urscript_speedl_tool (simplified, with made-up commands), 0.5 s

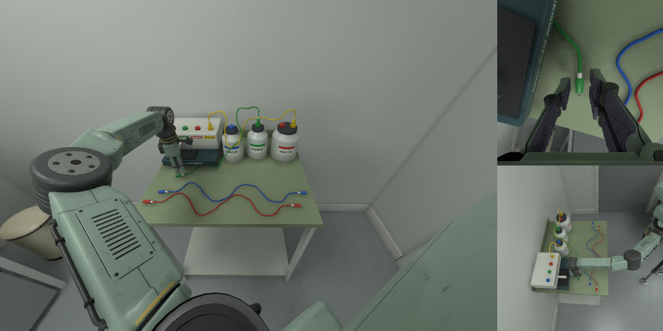R -312 502 558, 0 100 0, 37 0 -93, 26. Base. Head -30 41. Camera 556, 0 66 75, 100 0 0

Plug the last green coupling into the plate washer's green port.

speedl(in_tool([-0.003, -0.001, 0.067, 0.00, 0.00, 0.02]), a=5)
rq_move(199)
set_base([0.000, 0.000, 0.000])
set_head([0.00, 0.00])
